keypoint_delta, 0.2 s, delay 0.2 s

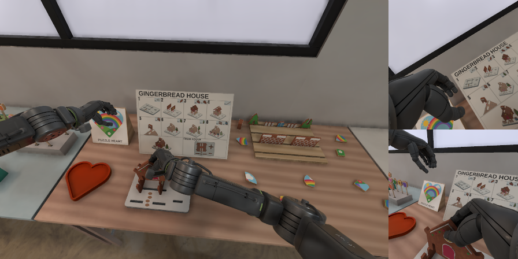R -148 499 305, -64 77 6, -6 -13 99, 3, tips 13 29 104, 18 45 106, 4 44 105, -11 40 102, -24 41 92. L -294 400 437, 28 89 36, -11 40 -91, 29, tips 13 -18 104, 18 -60 105, 4 -60 105, -11 -60 102, -23 -62 92. Base. Camera 701, 0 72 69, 100 0 0

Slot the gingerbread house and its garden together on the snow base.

R467515497501499504501500495t498513495i499492497m500500500r501496498l500500500 L500500500500502496501498504t500500500i500499500m500500500r500500500l500500500 B500500500
